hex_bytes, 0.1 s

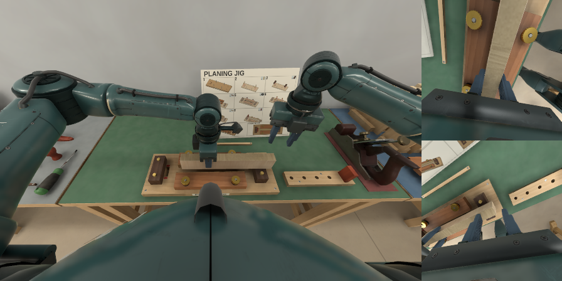R 217 329 289, 0 100 1, 97 0 -22, 44. L -9 410 269, 0 100 1, 1 1 -100, 30. Base. Head 0 49. Camera 509, 0 75 66, 100 0 0

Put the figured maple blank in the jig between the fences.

80080080080080080098F7A17FC78F800800800FFC800800800800800
